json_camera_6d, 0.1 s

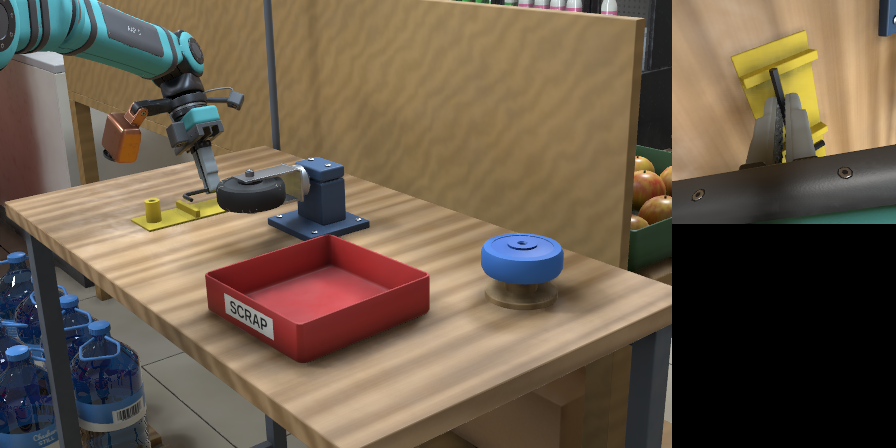R -206 -65 1533, 30 95 -9, 50 -23 -84, 5. Camera 481, -4 -94 -34
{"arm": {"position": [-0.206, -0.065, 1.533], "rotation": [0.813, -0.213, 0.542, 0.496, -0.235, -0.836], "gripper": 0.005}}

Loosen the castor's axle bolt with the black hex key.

{"arm": {"position": [-0.207, -0.058, 1.536], "rotation": [0.813, -0.214, 0.542, 0.494, -0.239, -0.836], "gripper": 0.000}}
